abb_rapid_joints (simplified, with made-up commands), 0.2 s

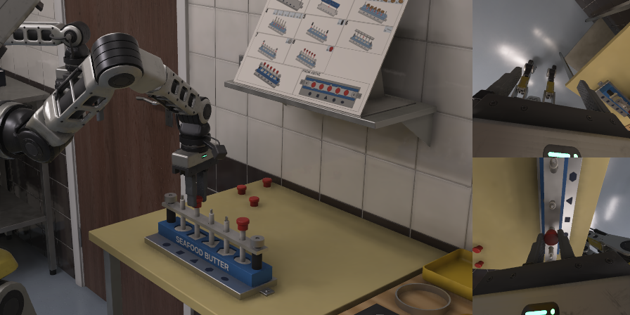R joints 20 133 -45 122 -60 56 99, 246 -473 137, 1 -1 -100, -98 18 -1, 25. L joints 118 5 -96 82 -62 91 -104, 400 -47 248, 0 0 -100, 0 -100 0, 110. Torso joints 433. Base. Camera -1106 -1205 757, 86 40 -32, 43 -90 0
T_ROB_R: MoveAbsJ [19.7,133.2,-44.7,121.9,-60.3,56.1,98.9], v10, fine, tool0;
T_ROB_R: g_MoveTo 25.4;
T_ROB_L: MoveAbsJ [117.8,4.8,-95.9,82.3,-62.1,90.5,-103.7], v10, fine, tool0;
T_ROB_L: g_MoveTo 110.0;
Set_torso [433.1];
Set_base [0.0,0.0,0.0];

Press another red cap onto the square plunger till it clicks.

T_ROB_R: MoveAbsJ [19.8,133.5,-44.3,121.9,-59.8,57.2,98.3], v10, fine, tool0;
T_ROB_R: g_MoveTo 36.4;
T_ROB_L: MoveAbsJ [117.9,4.8,-95.8,82.2,-62.1,90.7,-103.7], v20, fine, tool0;
